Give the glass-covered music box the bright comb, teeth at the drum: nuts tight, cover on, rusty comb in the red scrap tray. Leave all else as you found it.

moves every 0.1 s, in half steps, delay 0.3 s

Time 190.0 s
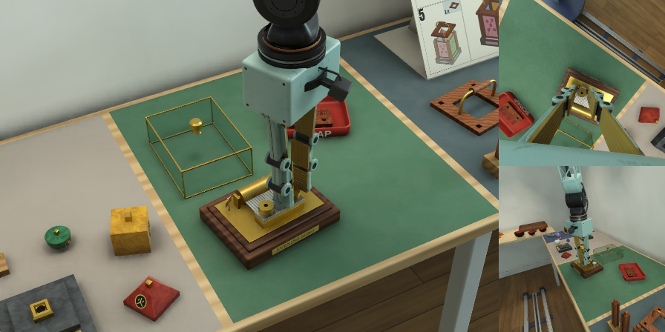C541 R512695462500600500437500422032e562504448

hold
hold
R500500500500504500500
R500500500500522500500
R500500500500544500500
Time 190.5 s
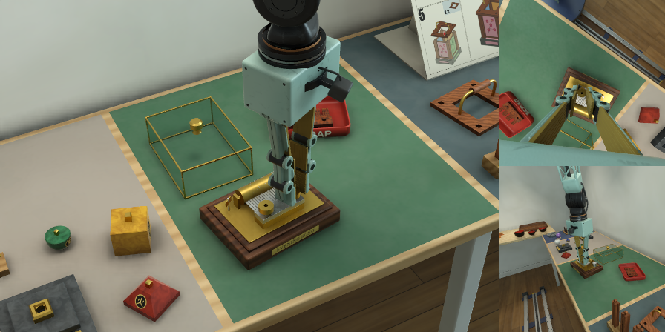C541 R512695462500600500437500422022e562504448

R500500500500564500500
R500500500500578500500
R500500500500582500500
R500500500500584500500
R500500500500584500500
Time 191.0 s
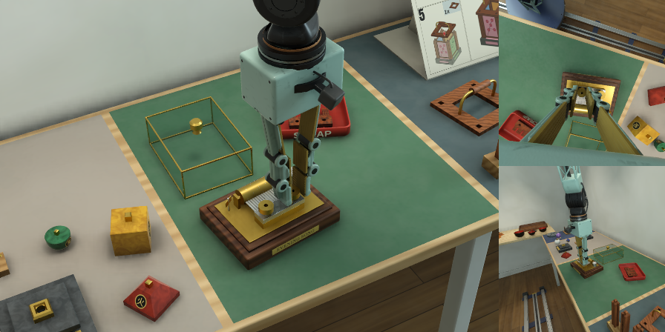C541 R512695462500600500414500449022e562504449

R500500500500582500500
R500500500500582500500
R500500500500582500500
R500498500500582500500
R500498500500582500500
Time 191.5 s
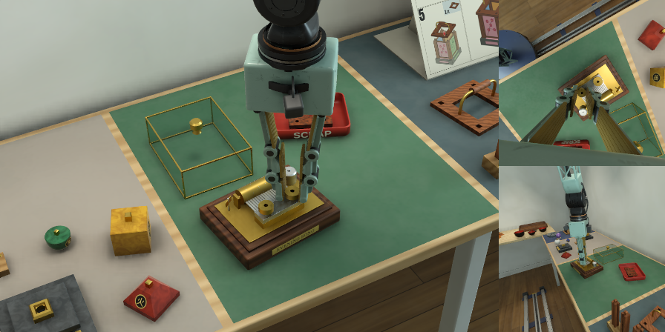C541 R512695462500600500403500523022e562504449

R500498500500584500500
R500498500500584500500
R500498500500582500500
R500498500500582500500
R500498500500584500500
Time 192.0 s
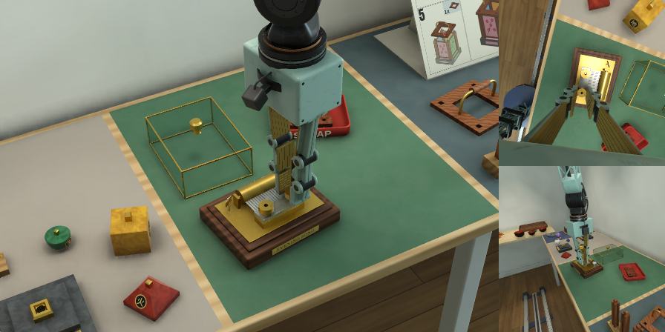C541 R512695462500600500447500584022e562504449

R500498500500582500500
R500498500500582500500
R500498500500582500500
R500498500500584500500
R500498500500584500500
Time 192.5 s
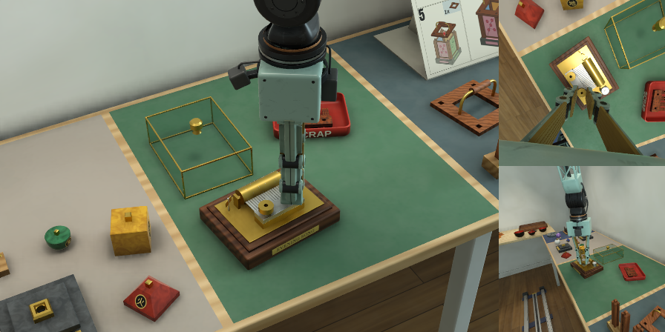C541 R512695462500600500519500598022e562504449

R500498500500582500500
R500498500500582500500
R500498500500582500500
R500498500500582500500
R500498500500584500500
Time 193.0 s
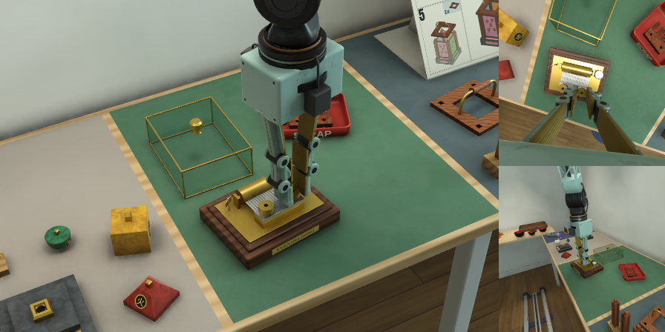C541 R512695462500600500582500557022e562504449

R500498500500584500500
R500498500500582500500
R500498500500582500500
R500498500500584500500
R500498500500584500500
